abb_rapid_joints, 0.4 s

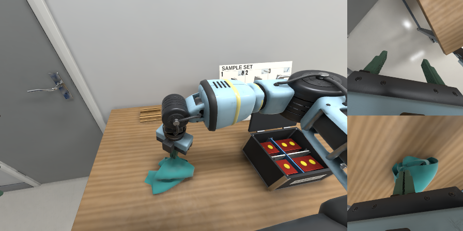R joints 123 25 -101 109 -88 80 -54, 444 -64 69, 1 1 -100, -68 -74 -1, 2. L joints 117 78 -76 121 -82 103 -8, 398 388 170, 0 0 -100, -78 -62 0, 85. Torso joints 406. Base. Head -11 41. Camera 196 -15 480, 74 -14 -66, -19 -98 0
T_ROB_R: MoveAbsJ [122.8,24.7,-100.7,108.7,-87.8,79.8,-54.1], vmax, fine, tool0;
T_ROB_R: g_MoveTo 1.8;
T_ROB_L: MoveAbsJ [117.4,78.0,-75.7,120.7,-82.2,102.8,-7.7], vmax, fine, tool0;
T_ROB_L: g_MoveTo 84.5;
Set_torso [406.2];
Set_base [0.0,0.0,0.0];
Set_head [-10.9,40.9];

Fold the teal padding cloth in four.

T_ROB_R: MoveAbsJ [126.9,30.4,-97.9,110.2,-83.0,84.1,-55.5], vmax, fine, tool0;
T_ROB_R: g_MoveTo 0.0;
T_ROB_L: MoveAbsJ [116.6,66.9,-78.0,126.5,-82.7,99.4,3.8], vmax, fine, tool0;
T_ROB_L: g_MoveTo 59.7;
Set_torso [407.1];
Set_base [0.0,0.1,0.0];
Set_head [-10.8,41.0];
